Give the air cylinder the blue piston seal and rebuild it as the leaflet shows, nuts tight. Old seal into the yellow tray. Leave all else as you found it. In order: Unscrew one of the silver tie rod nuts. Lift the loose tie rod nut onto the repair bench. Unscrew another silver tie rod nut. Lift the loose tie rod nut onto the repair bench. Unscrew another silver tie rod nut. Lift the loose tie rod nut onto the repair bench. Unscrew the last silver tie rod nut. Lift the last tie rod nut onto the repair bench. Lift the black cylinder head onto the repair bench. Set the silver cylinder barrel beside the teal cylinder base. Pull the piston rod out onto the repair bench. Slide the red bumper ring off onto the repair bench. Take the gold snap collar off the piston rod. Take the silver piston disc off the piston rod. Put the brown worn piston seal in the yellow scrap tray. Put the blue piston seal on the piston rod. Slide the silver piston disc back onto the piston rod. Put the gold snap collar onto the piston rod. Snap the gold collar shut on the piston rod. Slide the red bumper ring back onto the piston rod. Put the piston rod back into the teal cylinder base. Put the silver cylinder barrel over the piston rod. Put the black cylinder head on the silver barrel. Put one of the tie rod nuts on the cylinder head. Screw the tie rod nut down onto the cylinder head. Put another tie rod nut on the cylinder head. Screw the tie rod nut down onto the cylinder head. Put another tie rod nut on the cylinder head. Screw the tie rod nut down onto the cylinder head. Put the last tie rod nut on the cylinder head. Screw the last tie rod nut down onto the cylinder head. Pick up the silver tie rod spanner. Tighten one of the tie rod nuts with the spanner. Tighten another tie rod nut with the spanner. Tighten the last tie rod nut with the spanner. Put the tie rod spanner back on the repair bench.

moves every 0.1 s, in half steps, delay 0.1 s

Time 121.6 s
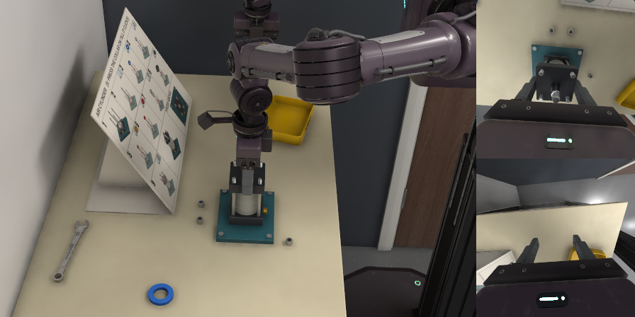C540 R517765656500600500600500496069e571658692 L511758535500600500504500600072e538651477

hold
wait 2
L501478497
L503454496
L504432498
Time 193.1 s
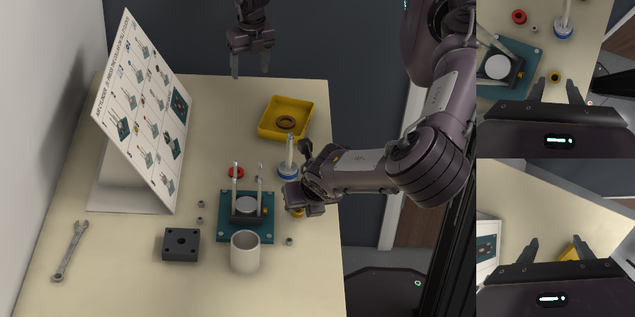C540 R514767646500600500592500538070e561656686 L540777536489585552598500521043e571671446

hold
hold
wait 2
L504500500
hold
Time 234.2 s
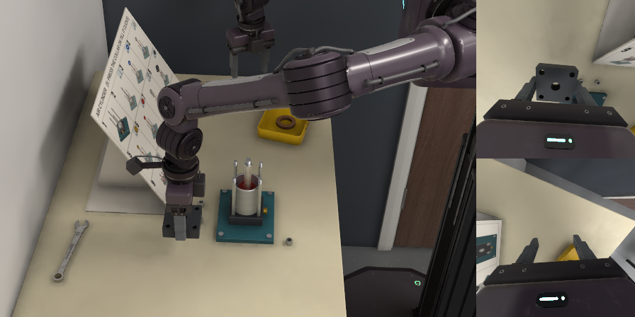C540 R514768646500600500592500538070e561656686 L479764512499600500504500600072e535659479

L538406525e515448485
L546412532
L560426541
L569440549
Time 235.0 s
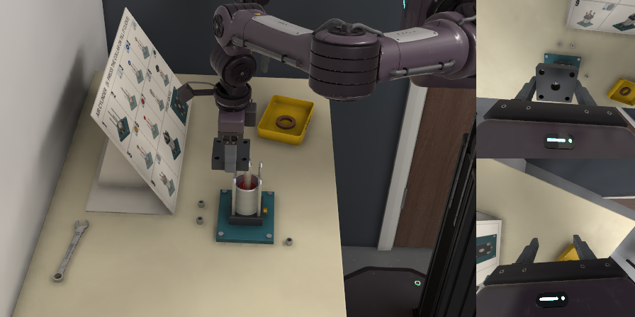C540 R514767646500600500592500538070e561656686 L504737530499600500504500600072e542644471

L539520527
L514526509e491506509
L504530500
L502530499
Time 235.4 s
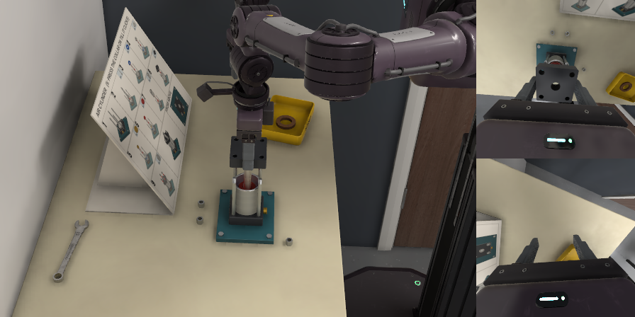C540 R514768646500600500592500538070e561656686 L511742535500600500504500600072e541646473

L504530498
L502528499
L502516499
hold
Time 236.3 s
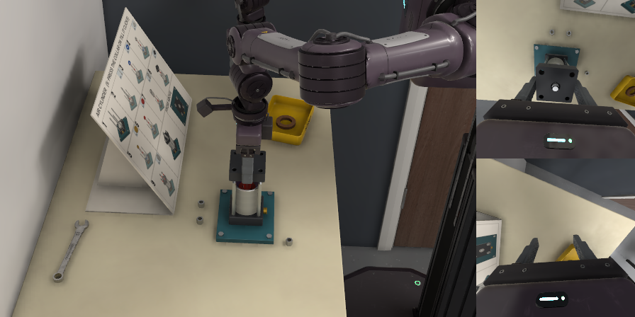C540 R514768646500600500592500538070e561656686 L511751535500600500504500600072e539650474

L504522498
L502522499
L503520501
L503514501
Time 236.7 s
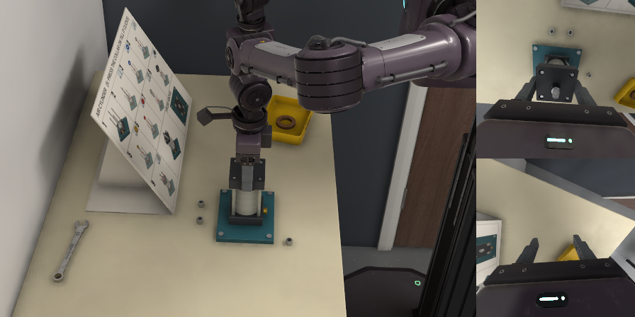C540 R514768646500600500592500538070e561656686 L511756535500600500505500600072e538653475

L502506499
hold
hold
L504502498500500500520
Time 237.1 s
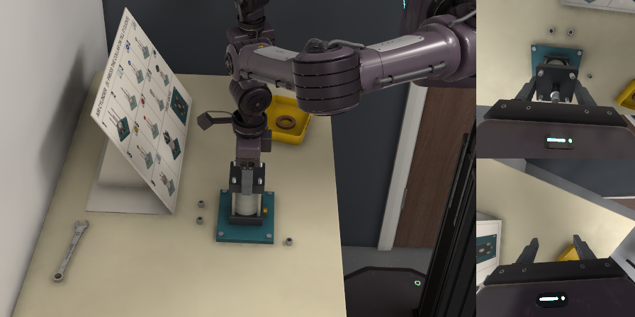C540 R514768646500600500592500538070e561656686 L511758535500600500504500600072e538654475

hold
hold
hold
L502498499
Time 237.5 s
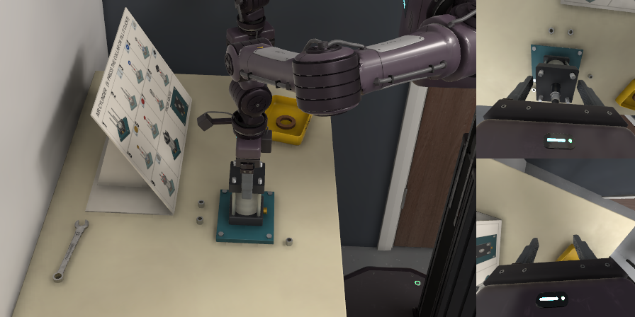C540 R514768646500600500592500538070e561656686 L511759535500600500504500600092e538654475

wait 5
L503500496
hold
hold
hold
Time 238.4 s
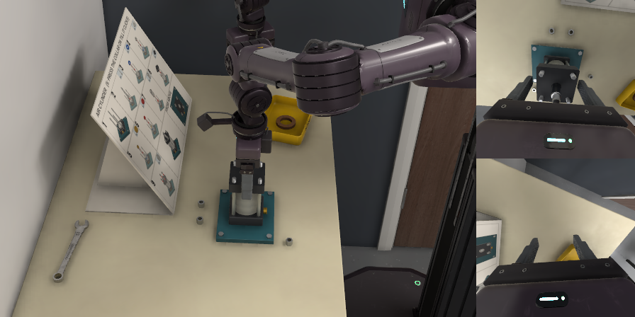C540 R514768646500600500592500538070e561656686 L511759535500600500504500600092e538654475

L502462499500500500497
L505426497500500500466
L521412484e524456473
L541424467500500500460e538460460
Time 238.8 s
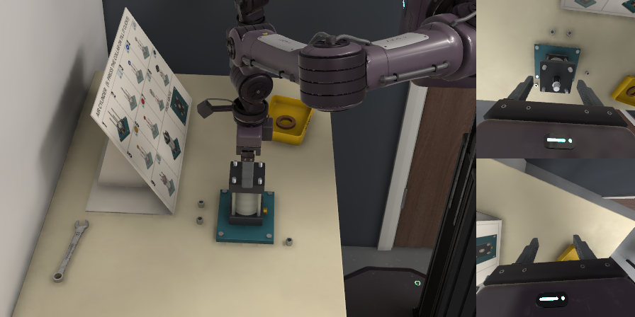C540 R513768646500600500592500538070e561656686 L511748534500600500504500600082e540651473

L559472453500500500460
L569526443500500500460
L562566447
L551586455
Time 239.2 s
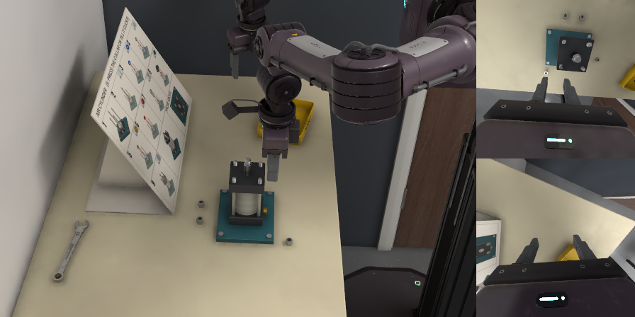C540 R514767646500600500592500538070e561656686 L524746524499600500504500600024e549648462

L541596467
L531600477
L521600484e497556499
L513590491
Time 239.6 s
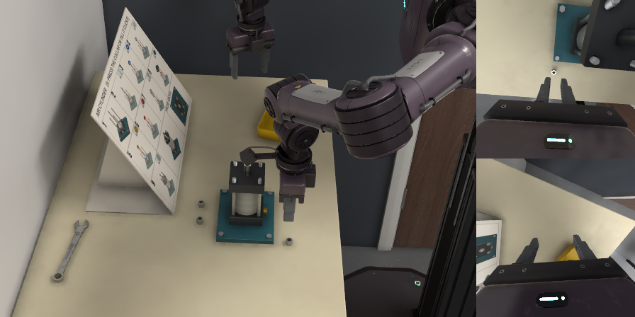C540 R514768646500600500592500538070e561656686 L532768517500600500504500600020e553658457

L507554496
L504516498
hold
hold
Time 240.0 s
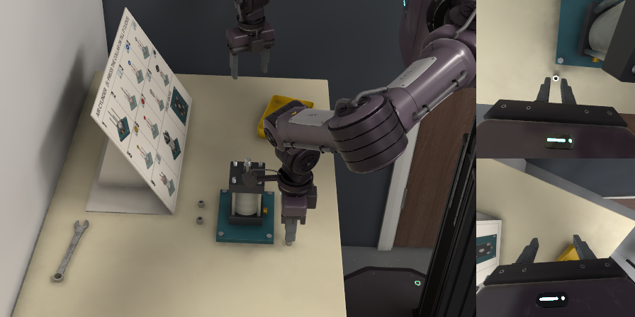C540 R514768646500600500592500538070e561656686 L533778516500600500504500600020e552666458

hold
hold
L501498502
hold
L501498502
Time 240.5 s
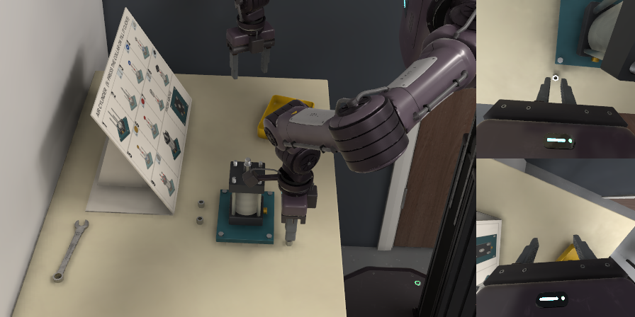C540 R514768646500600500592500538070e561656686 L533778516500600500504500600020e552666458

hold
hold
hold
L503514496
L503526496
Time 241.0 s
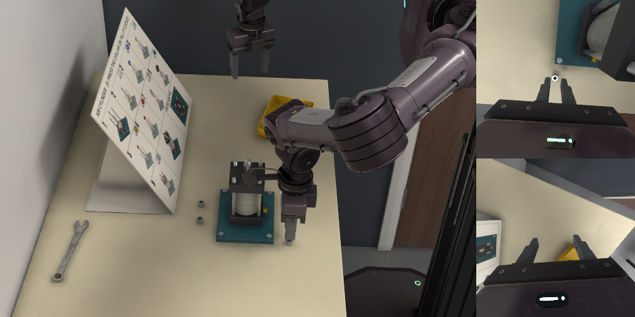C540 R514768646500600500592500538070e561656686 L533778517500600500504500600020e552665458

L502530499
L502526499
L502516499
Le502510499
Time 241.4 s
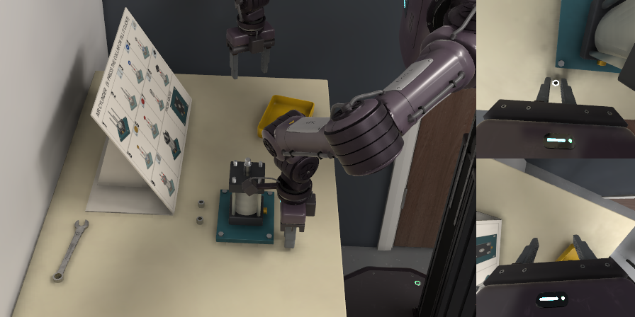C540 R514768646500600500592500538070e561656686 L533784516500600500504500600020e551669460

hold
L504498498500500500480
L502498499
hold
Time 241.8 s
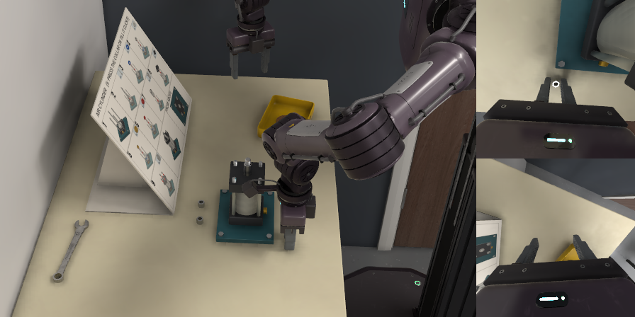C540 R514767646500600500592500538070e561656686 L533785516500600500504500600020e551670459

hold
hold
hold
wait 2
L502470499500486500500
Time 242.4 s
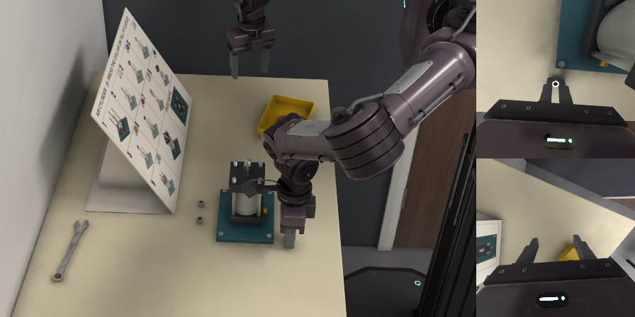C540 R514768646500600500592500538070e561656686 L533785516500600500504500600012e551670459

L500436500500470500500
L497414504500450500500
L495402507500430500500
L488396511500414500500e504464495
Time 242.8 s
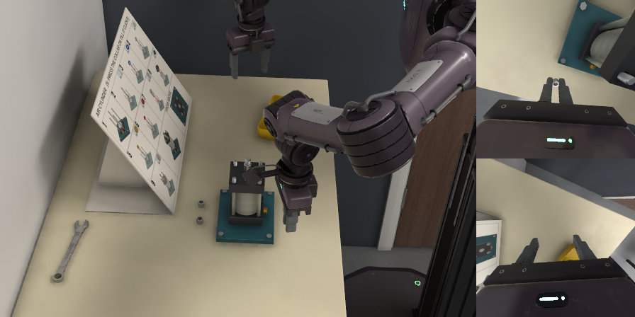C540 R514768646500600500592500538070e561656686 L532770517499600500475499597012e555666456

Re495502496 L481400515499404498500e493462504
L476414519501398497500e483460516
L472430524501394497500e475450525
L468446526500392500500e469454532
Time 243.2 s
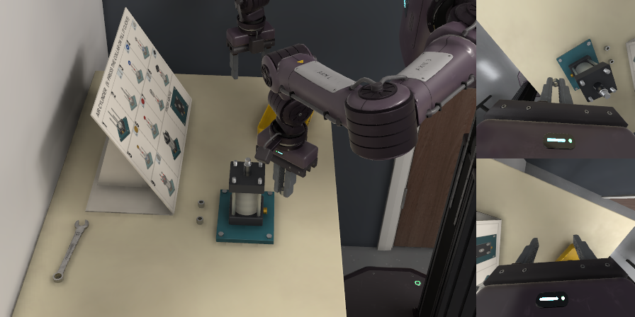C540 R514767646500600500592500538070e561656685 L527750520500600501416499554012e555658456

L470462525500390500500e472460533
L471478522500392500500e473476530
L475494520502392499500e475486529
L479506516502392499500e477492528
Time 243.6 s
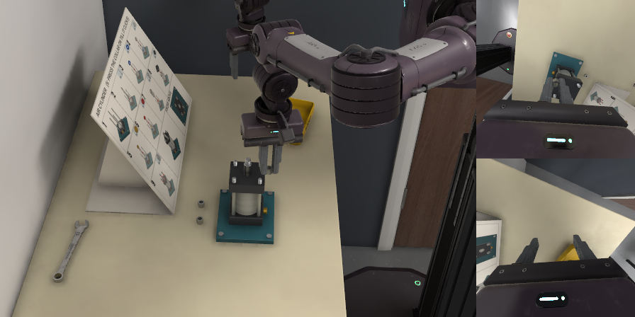C540 R514767646500600500592500538070e561656686 L520743526500600500403500474012e549649462

L485514510500396500500e480506522
L492526506500422500500e487518509
L499530503501452502500e490520507
L502520499501476502500
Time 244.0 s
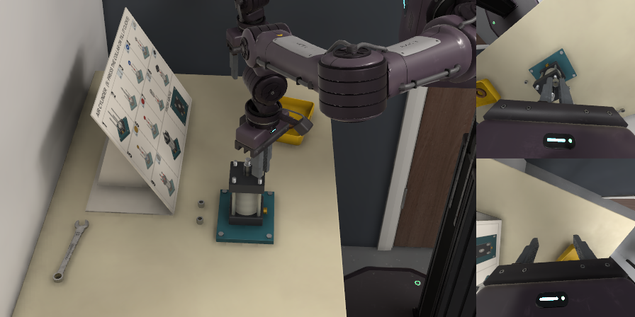C540 R514768646500600500592500538070e561656686 L517748528500600500440500420012e546650466

hold
hold
hold
L501504502
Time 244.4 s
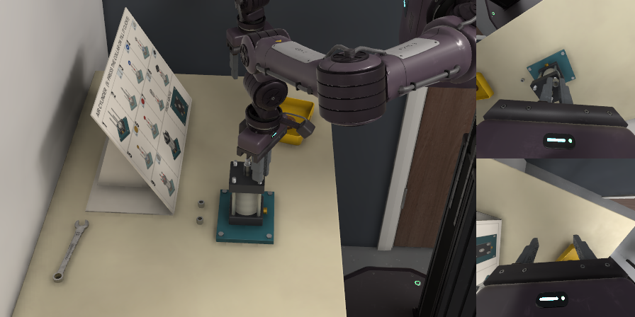C540 R514768646500600500592500538070e561656686 L517749528500600500446500416012e545651466

L501510502
L503514501
L503512501
L502508499
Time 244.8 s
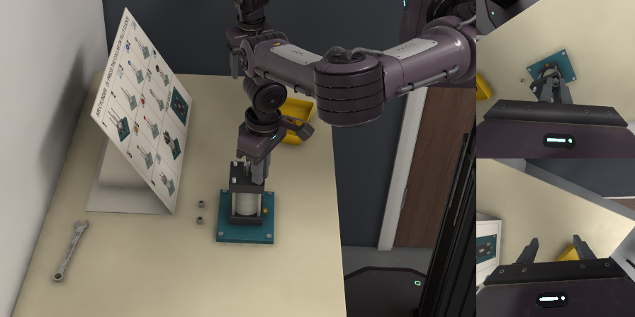C540 R514768646500600500592500538070e561656686 L517752528500600500446500416012e545652466

hold
hold
hold
L502504499500548500500
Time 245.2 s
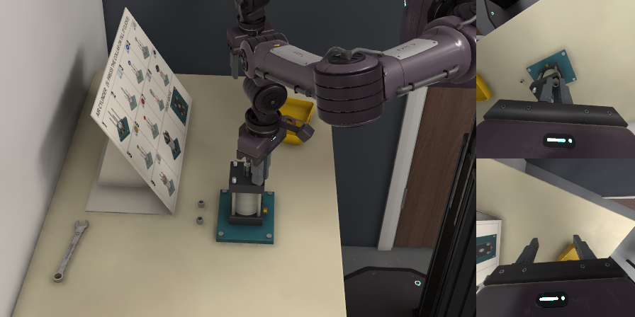C540 R514768646500600500592500538070e561656686 L517752528500600500445500416012e544652467

L502504499500594500500e493488513
L502504499500610500500
L502504499500612500500
L502504499500614500500e493486513
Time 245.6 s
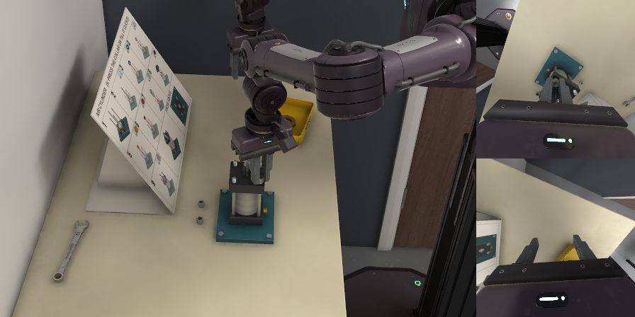C540 R514768646500600500592500538070e561656685 L517752528500600500405500468012e544650467

L502504499500614500500
L502504499501612502500e496478514
L502504499501612502500
L502504499500614500500e496502505
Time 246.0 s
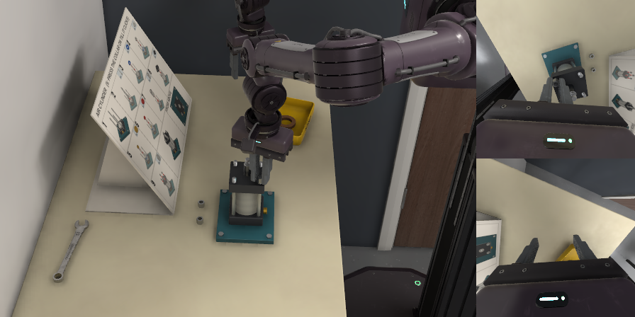C540 R514768646500600500592500538070e561656686 L517752528500600500414500551012e543646469

L502504499500614500500
L502504499501612502500
L502504499501614502500e498506501
L502504499501614502500
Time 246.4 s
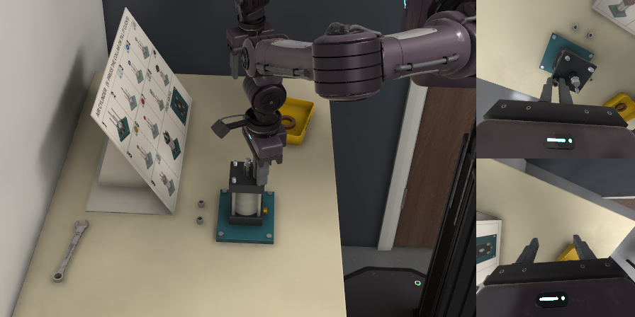C540 R514768646500600500592500538070e561656685 L517752528500600500482500598012e543644470

L500504500501612502500e498506501
L502504499500612500500
L502504499500614500500
L502504499501614502500e499512498
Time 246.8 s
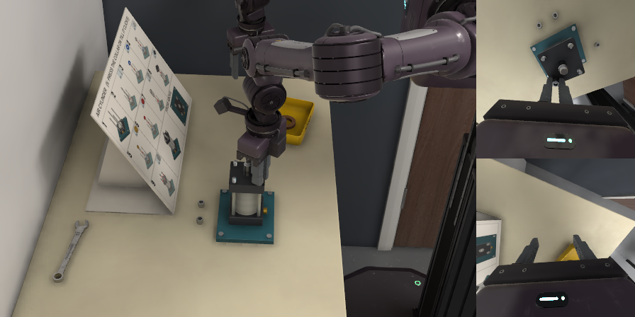C540 R514768646500600500592500538070e561656686 L517752528500600500563500578012e543645470

L502504499501612502500
L502504499500612500500
L502504499500614500500e496504505
L502504499500614500500
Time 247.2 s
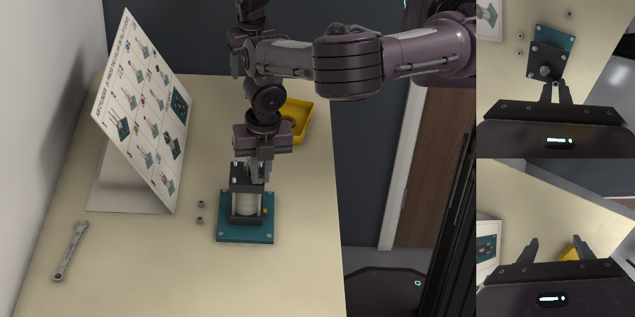C540 R514767646500600500592500538070e561656686 L517752528500600500600500504012e543644470

L502504499500614500500
L502504499500614500500
L502504499500604500510
L502504499500566500508
